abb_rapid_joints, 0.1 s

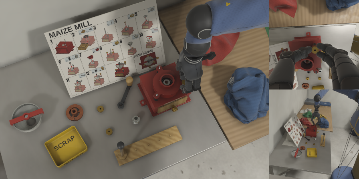R joints 103 57 -118 125 -72 -4 -11, 590 -334 141, -1 0 -100, -97 23 1, 13, tips 0 -18 176, 15 17 177, -15 18 177. Torso joints 773. Base. Camera 249 67 1213, 35 -19 -92, -50 -86 -1
MoveAbsJ [103.0,56.8,-118.0,124.9,-72.3,-3.8,-10.8], vmax, fine, tool0;
g_MoveTo 13.4;
Set_thumb [0.0,-18.4,176.0];
Set_index [15.2,16.8,176.9];
Set_middle [-15.2,18.2,177.4];
Set_torso [772.7];
Set_base [0.0,0.0,0.0];

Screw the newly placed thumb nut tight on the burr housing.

MoveAbsJ [101.9,57.2,-116.9,124.9,-72.7,-4.1,14.4], vmax, fine, tool0;
g_MoveTo 0.0;
Set_thumb [0.0,-6.5,170.9];
Set_index [15.2,10.3,174.6];
Set_middle [-15.2,9.2,174.1];
Set_torso [775.6];
